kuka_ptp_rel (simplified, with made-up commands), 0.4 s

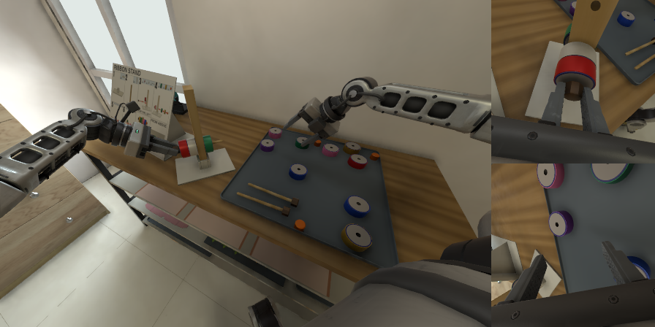R joints 101 83 -103 103 -82 51 65, 493 -378 116, 53 29 -80, -57 -58 -58, 76. L joints 75 16 -68 43 -60 74 -76, 597 17 97, -4 -81 -58, -100 4 1, 22. Torso joints 335. Base. Head -23 42. Camera 117 -33 415, 69 -29 -67, -39 -92 0

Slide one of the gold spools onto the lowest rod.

R: PTP_REL {A1 -1.81, A2 6.22, A3 1.60, A4 -2.27, A5 -11.02, A6 3.67, A7 -10.57}
L: GRIP(0.0)
